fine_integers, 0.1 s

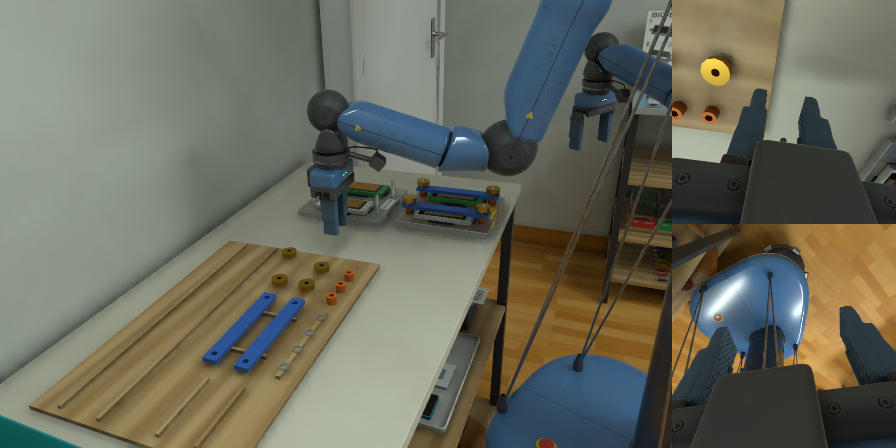R 243 -261 81, 0 0 -100, -26 -97 0, 94. L 416 463 76, 1 -1 -100, 36 -93 1, 31. Base. Camera -324 1152 567, 66 -61 -44, -70 -71 -6
24319,-26145,8101,-31135,4074,32,9400,41638,46319,7577,30787,5773,125,3094,0,0,0

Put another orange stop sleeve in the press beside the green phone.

24316,-26158,8099,-31141,4074,30,9400,36596,51011,6455,30838,5856,23,3094,-5,8,0
